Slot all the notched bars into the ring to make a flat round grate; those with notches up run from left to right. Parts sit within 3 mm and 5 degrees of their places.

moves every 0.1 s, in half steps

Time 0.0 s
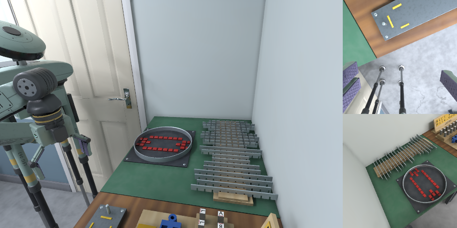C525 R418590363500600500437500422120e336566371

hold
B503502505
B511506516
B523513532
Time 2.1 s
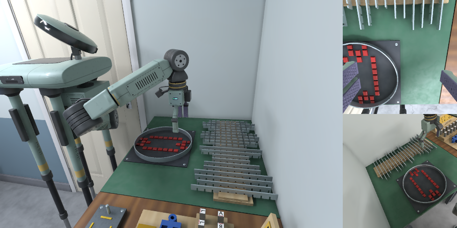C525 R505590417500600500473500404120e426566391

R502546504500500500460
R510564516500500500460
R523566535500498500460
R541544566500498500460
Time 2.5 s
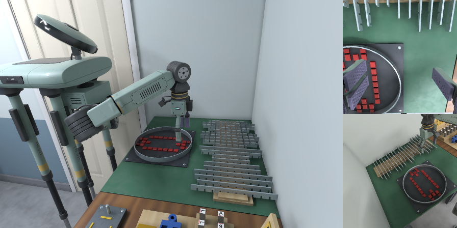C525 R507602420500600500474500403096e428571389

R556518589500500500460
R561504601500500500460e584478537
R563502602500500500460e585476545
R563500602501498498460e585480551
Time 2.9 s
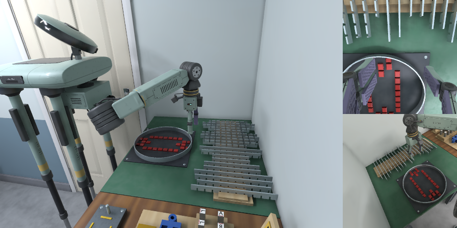C525 R520605441499600500474500403074e445568396

R564500604501498498460
R564500604501500498460
R563502602501500498460
R563500602500498497465
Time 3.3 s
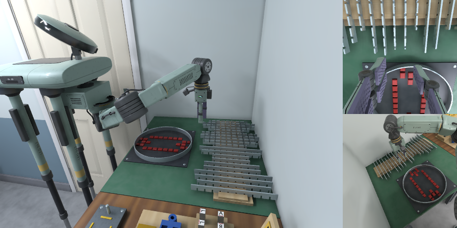C525 R534605463499600500475500403040e464565410

R563500602
R564500604
R563502602
R563502602
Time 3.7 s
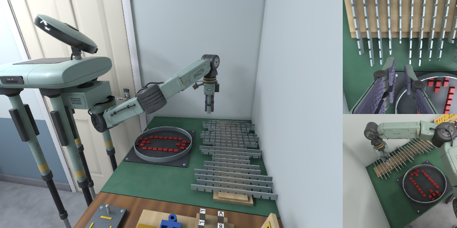C525 R548605485500600500475500403014e481565428

R564504601
R559512591500498500500
R551526579
R531544550
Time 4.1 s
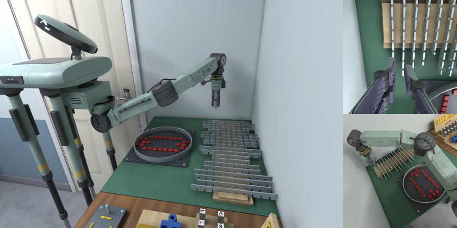C525 R560608504499600500476499403014e492569450

R513556519
R503550500
R503536497
R501518498
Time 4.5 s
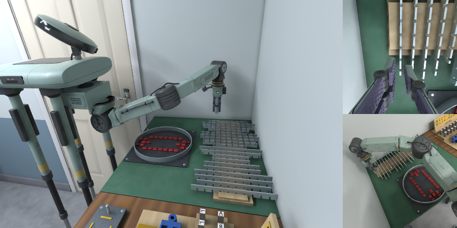C525 R562618507500600500476499403014e494574450

R500506500
hold
hold
R518510494
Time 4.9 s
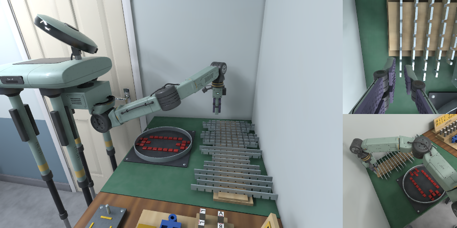C525 R562619507500600500476500403014e494574450

R537520490
R553530487
R561534483501500498500
R553538484
